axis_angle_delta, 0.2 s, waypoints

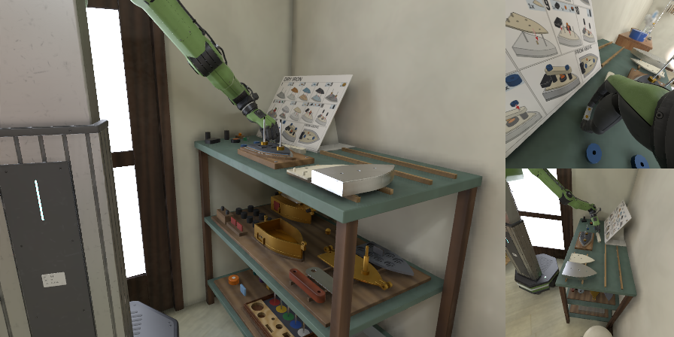R 327 -650 816, 15 -27 -95, -86 -51 1, 17, tips 15 26 124, 15 71 125, 7 44 74, -10 40 66. Base. Camera -902 -287 1050, 94 -22 -26, -23 -97 -1

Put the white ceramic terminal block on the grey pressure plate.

position: 0.0 0.0 0.0; rotation: -0.71 0.69 -0.13 0.2; gripper: 1.6; thumb: 0.0 0.1 -0.1; index: 0.0 -0.2 0.0; middle: 0.0 0.0 0.0; ring: 0.0 0.0 0.0
base: 0.0 0.0 0.0
